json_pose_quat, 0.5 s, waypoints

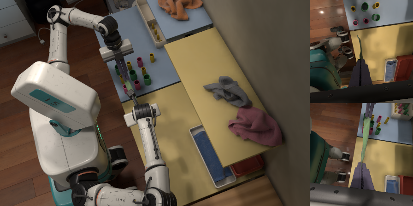R 322 8 284, 0 41 -91, 100 0 0, 2. L 322 218 286, 1 -34 -94, 100 1 0, 2. Base. Camera 267 -600 1515, 9 46 -88, 93 -35 -9
{"right": {"position": [0.322, 0.008, 0.284], "rotation": [0.145, -0.691, -0.693, -0.148], "gripper": 0.002}, "left": {"position": [0.322, 0.218, 0.286], "rotation": [0.125, 0.694, 0.699, -0.120], "gripper": 0.002}, "base": [0.000, 0.000, 0.000]}

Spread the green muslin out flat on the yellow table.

{"right": {"gripper": 0.005}, "left": {"gripper": 0.000}}
